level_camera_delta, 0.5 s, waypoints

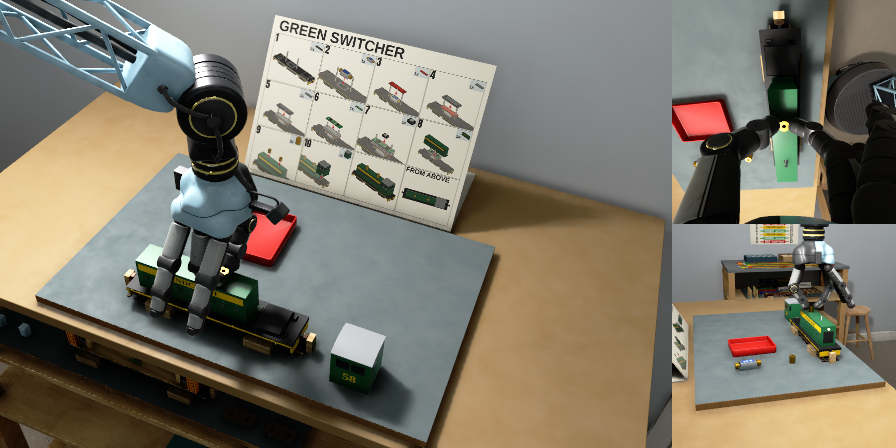R -127 728 722, 0 100 -1, -47 -1 -88, 9, tips 0 -18 175, 30 108 169, 0 15 178, -30 109 169. Camera 857, 3 66 75, 100 -5 0

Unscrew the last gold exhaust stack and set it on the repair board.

R499499501500385501491t500516493i500488506m500471486r500491506
